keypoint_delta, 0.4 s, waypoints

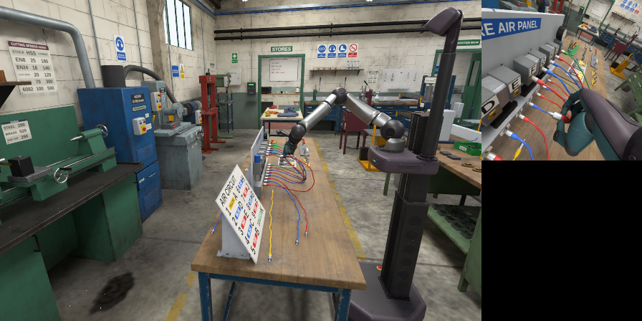R 261 495 1570, -28 96 3, 14 1 99, 2, tips 18 34 106, 19 57 108, 6 46 61, -10 44 55, -22 42 51. Base. Camera 709, -1 31 95, 100 2 0

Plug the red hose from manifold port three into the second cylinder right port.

R441512518501500510501500501t502512494i502488492m500500501r500499500l500500500 B500500500
